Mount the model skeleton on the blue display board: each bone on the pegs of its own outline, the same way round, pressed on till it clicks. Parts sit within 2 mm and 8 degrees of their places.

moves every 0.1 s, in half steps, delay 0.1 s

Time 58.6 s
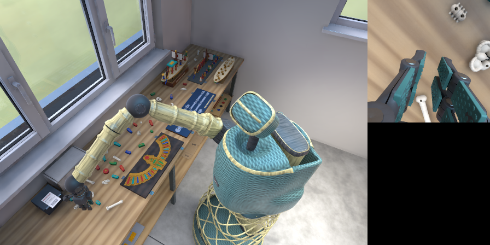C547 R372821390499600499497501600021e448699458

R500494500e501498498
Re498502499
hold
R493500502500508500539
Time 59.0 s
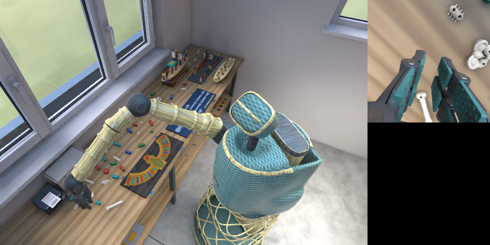C547 R372819390500600500497500600021e449698459

R477500505502518501500
R463500508503528499500
R454500509501534498500
R451500512500536500500
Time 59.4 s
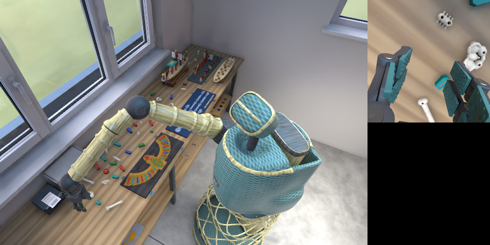C547 R366819391500600501513499599060e448700456

R451502512499538502500
R452504509499538502500
R454510509500538500500e486536486
R463516508500530500500
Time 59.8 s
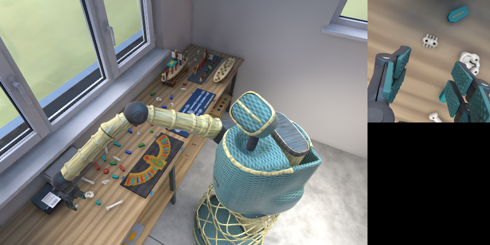C547 R356820394500600500540500592060e445706453

R474516508500520500500
R484510503499512502500
hold
R500502500
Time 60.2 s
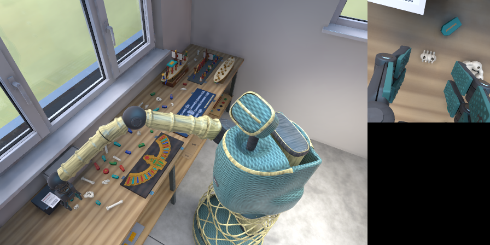C547 R350823395500600500553500585060e443712451

hold
hold
R500510500500494500500
R498522499502488501481
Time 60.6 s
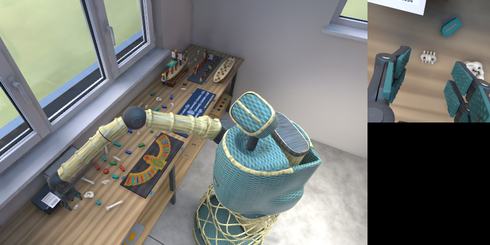C547 R350823395500600500552500585060e443712451

R498534499502486501500
R498538499500486500480
R500540500500490500500
R500542500
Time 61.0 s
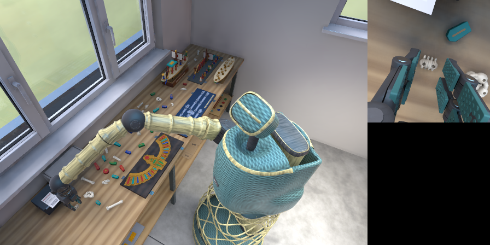C547 R350831395500600500543500590035e441716450

R500536500
R500526500
R500516500
R500516500
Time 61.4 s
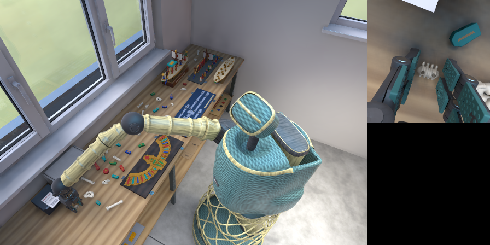C547 R350836395500600501542500591035e440720449

R500516500500500500490
R500516500500500500490
R500516500500500500490
R501516498500500500495
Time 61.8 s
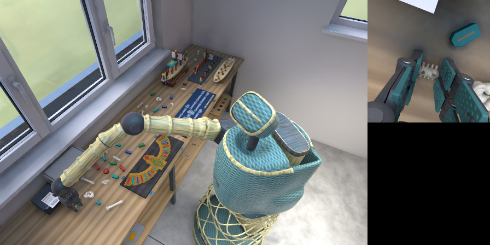C547 R350836395500600501542499591026e440721449

hold
R501516498500500500495
R503510499
R503496499
R503478499e505484510
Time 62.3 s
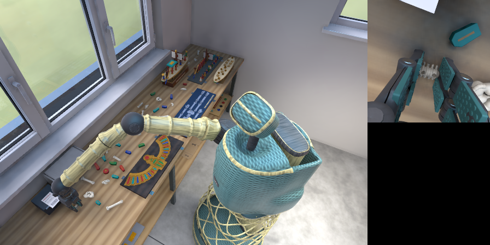C547 R350836395500600501542499591025e440721449

R500458500
R500452500
R500464500
R500478500
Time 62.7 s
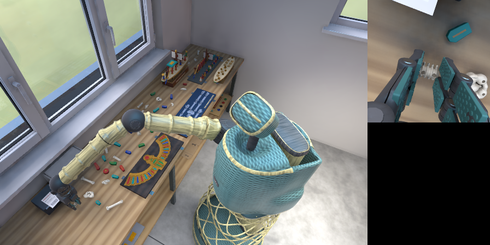C547 R350829395500600501542499591025e441717450

R500490500
hold
hold
R515488501499494502500
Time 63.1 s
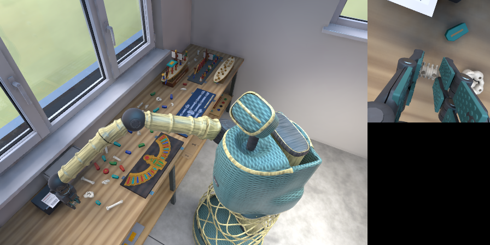C547 R350827395500600501542499591025e442715451

R532474505499488502500
R558462510500478500500
R581462512500470500500e528426546
R596476515501466498500
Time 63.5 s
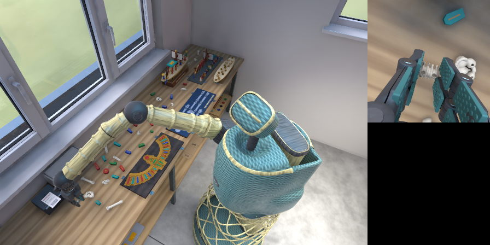C547 R359821396499600500531500595025e445706454

R604490518501466498500
R608500519501466498500
R608500519501466498500e531448543
R608500519501466498500e530454542
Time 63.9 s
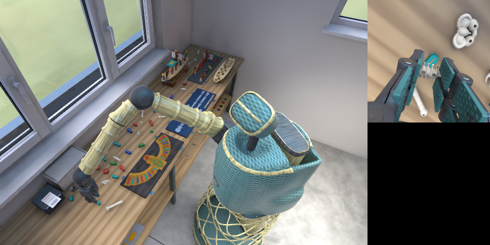C547 R381819400499600500506500600025e452691464

R608500519501466498500e532456537
R608500517501466498500e531458532
R608500517501464498500e532462530
R608500517501464498500e530464528
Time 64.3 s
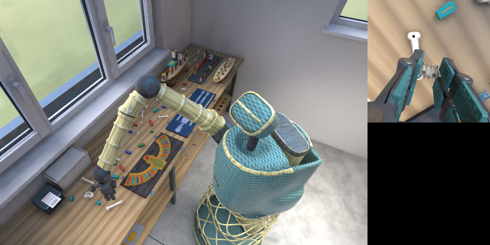C547 R405819404499600500480500598025e460680472

R606500519501466498500e529466525
R604500518501468498500e531468521
R598500516501470498500e527472518
R576500512501476498500e521480514
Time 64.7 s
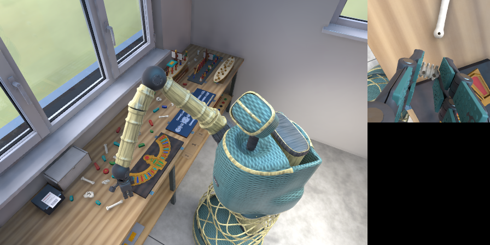C547 R427819408499600500456500590025e467672477

R550500509501484498500e514488507
R524502504e505496504
R508500501e499500502
Re497502501
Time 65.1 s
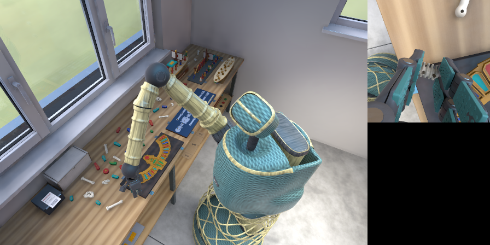C547 R437819409500600500448500585025e471669478

hold
hold
B500500495
B500500487
B500500477
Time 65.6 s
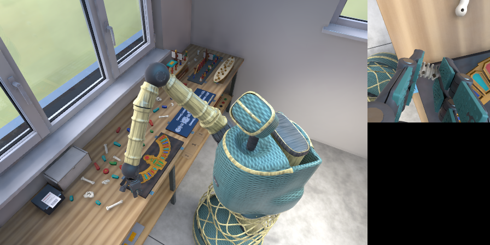C547 R437819410500600500448500586025e471669479

R499500502 B500500467
R499500502 B500500458
B500500451
R501498503 B500500444
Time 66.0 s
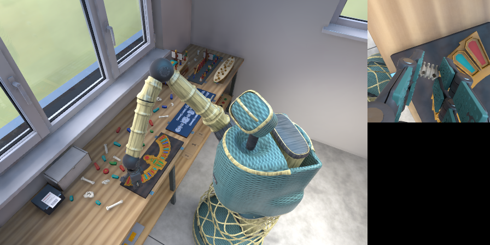C547 R436819425500600500456500590025e476669491

B500500437
B501500431
B501500426
R500500500 B501500422
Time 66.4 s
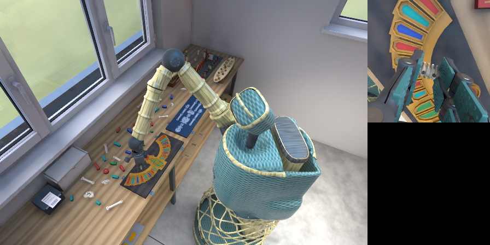C547 R439819455500600500474500597025e491669512

R502500501 B501500420
B501500419
B501500419
B501500420
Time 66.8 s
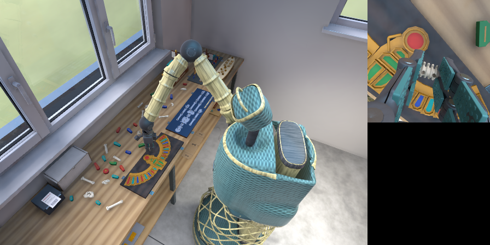C547 R450819492500600500498500600025e514669534

B501501422
B502501426
B502501430
B501501435
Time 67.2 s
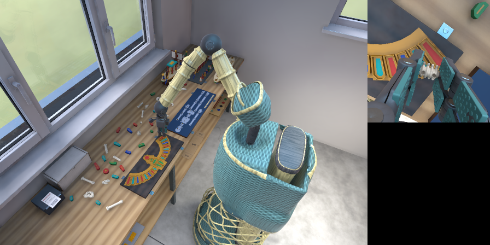C547 R469819523500600500521500598025e542669550

B501501442
B501501450
R497500497 B501501458
B501501467
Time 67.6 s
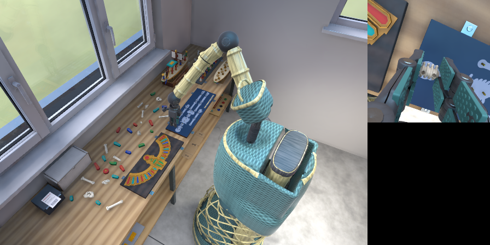C547 R489819544500600500538500592025e565669558

B501501476
R498500499 B501501485
R496500499
hold
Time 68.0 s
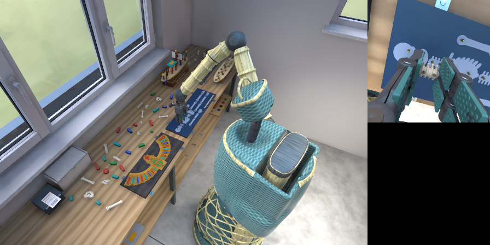C547 R498819552500600500545500589025e574669560

hold
hold
R502500501 B500500500
R509502505500502500500
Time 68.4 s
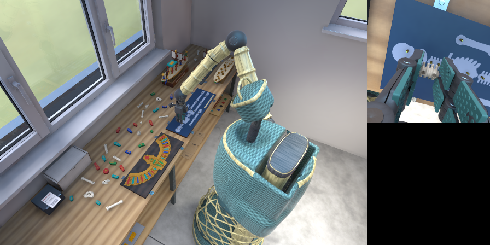C547 R497819552500600500545500589025e574669559

R517504512
R514512509500502500500
R507520505
R502520501
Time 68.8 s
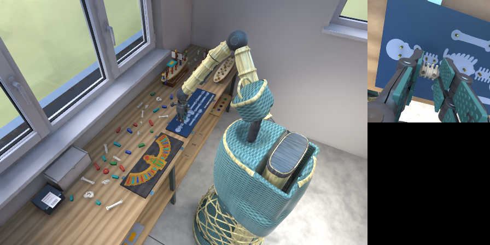C547 R500821554500600500547501588025e575669560

R498512499502502501500
R500504500
R500500500500500500500
hold
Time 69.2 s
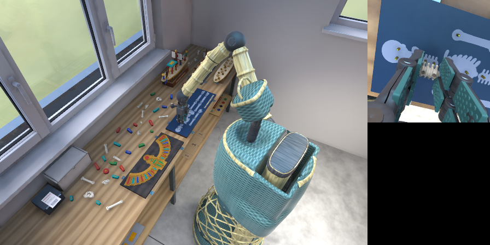C547 R500824554500600500548500588025e572669559

hold
R499514502
R499528502
R499530502
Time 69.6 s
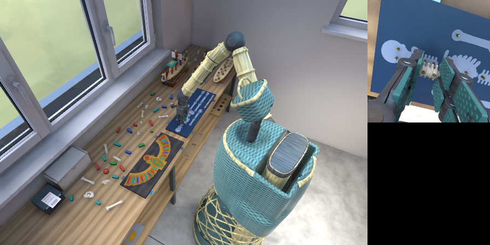C547 R500825554500600500547500588025e572670560

R498522499
R501512498e490508503
R500510500e494506504
R500508500e495506502
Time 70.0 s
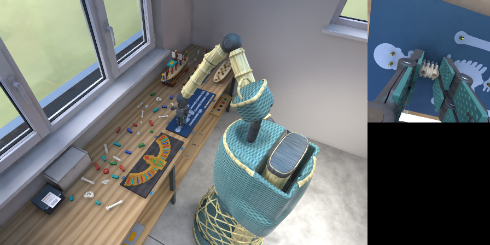C547 R500830555500600500547500588025e568673560

R500508500
R500508500
R500506500
hold
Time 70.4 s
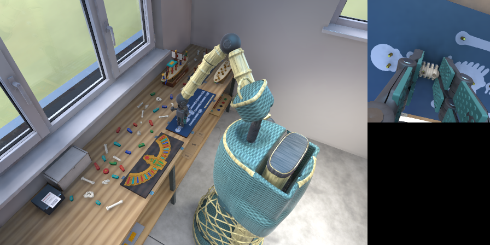C547 R500832555500600500547500588025e567674561

hold
hold
R498500499500502500510
R498500499500502500504
R500488500
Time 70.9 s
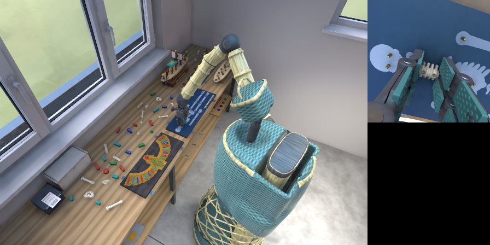C547 R500832555500600500548500588026e566674561

R501468498
R494464500
R483478507
R480494510
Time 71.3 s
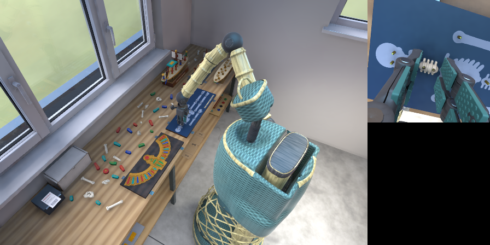C547 R500827555500600500548500588029e570672560

R487500506
R497498501
hold
R500500500500500500471
